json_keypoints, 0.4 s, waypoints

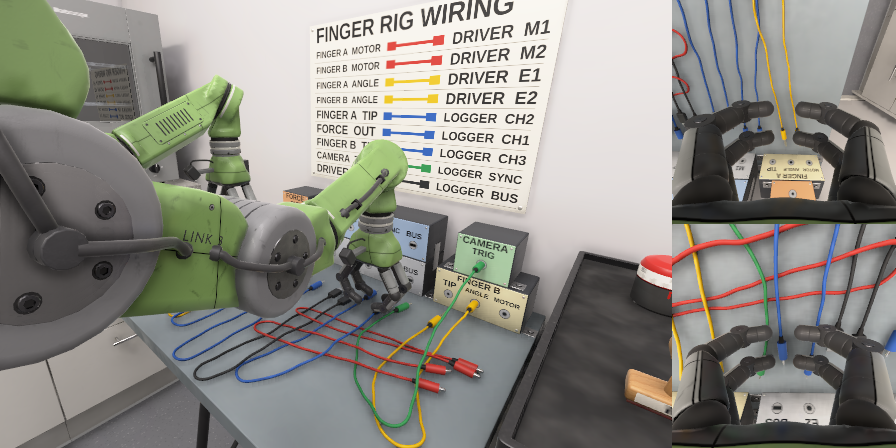R 549 -102 29, 1 0 -100, -4 100 0, 21, tips 19 -19 131, 18 18 130, -18 18 130, -18 -18 131. L 472 216 132, 0 0 -100, 0 100 0, 20, tips 18 18 131, 18 -18 131, -18 -18 131, -18 18 131. Base. Camera 86 -402 370, 73 61 -32, 65 -76 1
{"right": {"points": [548.7, -102.4, 148.9, 550.1, -122.6, 28.8, 548.6, -81.9, 28.9], "thumb": [18.9, -18.6, 130.9], "index": [18.4, 18.2, 130.4], "middle": [-18.4, 17.5, 130.2], "ring": [-18.4, -17.9, 130.9]}, "left": {"points": [471.7, 216.6, 252.5, 472.1, 236.3, 132.4, 472.1, 195.9, 132.6], "thumb": [18.4, 18.4, 130.9], "index": [18.4, -18.1, 130.7], "middle": [-18.4, -18.1, 130.7], "ring": [-18.4, 18.1, 130.7]}, "base": [0.0, 0.0, 0.000]}

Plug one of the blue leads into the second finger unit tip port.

{"right": {"points": [547.3, -105.0, 142.0, 548.3, -125.6, 22.1, 546.6, -85.0, 22.0], "thumb": [18.9, -18.6, 130.8], "index": [18.4, 18.2, 130.5], "middle": [-18.4, 17.6, 130.1], "ring": [-18.4, -17.6, 130.6]}, "left": {"points": [472.0, 216.5, 252.0, 472.3, 236.3, 132.0, 472.3, 195.7, 132.1], "thumb": [18.4, 18.3, 131.0], "index": [18.4, -17.6, 130.6], "middle": [-18.4, -17.6, 130.6], "ring": [-18.4, 17.6, 130.6]}, "base": [-0.3, -0.5, 0.000]}
